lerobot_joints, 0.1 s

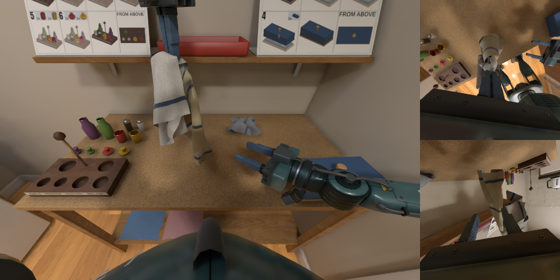R joints 80 76 -105 144 -26 -22 -83, 390 -100 224, 65 74 -17, -76 65 -3, 50. L joints 135 14 -106 62 130 -107 6, 470 82 452, 0 1 -100, -68 -73 0, 3. Torso joints 335. Base. Head 0 41. Camera 113 0 511, 75 0 -66, 0 -100 0
{"right_j1.pos": 80.4, "right_j2.pos": 75.8, "right_j3.pos": -105.4, "right_j4.pos": 144.0, "right_j5.pos": -26.2, "right_j6.pos": -21.7, "right_j7.pos": -83.1, "right_grip.pos": 45, "left_j1.pos": 134.6, "left_j2.pos": 13.6, "left_j3.pos": -105.8, "left_j4.pos": 62.2, "left_j5.pos": 130.1, "left_j6.pos": -107.2, "left_j7.pos": 5.5, "left_grip.pos": 3, "t1.pos": 335.4, "forward.pos": 0.0, "left.pos": 0.0, "turn_left.pos": 0.0, "pan.pos": 0.1, "tilt.pos": 41.4}

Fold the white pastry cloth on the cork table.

{"right_j1.pos": 80.4, "right_j2.pos": 75.8, "right_j3.pos": -105.3, "right_j4.pos": 144.1, "right_j5.pos": -26.2, "right_j6.pos": -21.7, "right_j7.pos": -83.2, "right_grip.pos": 45, "left_j1.pos": 134.6, "left_j2.pos": 13.6, "left_j3.pos": -105.8, "left_j4.pos": 62.2, "left_j5.pos": 130.2, "left_j6.pos": -107.3, "left_j7.pos": 5.6, "left_grip.pos": 0, "t1.pos": 335.4, "forward.pos": -0.1, "left.pos": 0.1, "turn_left.pos": 0.0, "pan.pos": 0.1, "tilt.pos": 41.4}
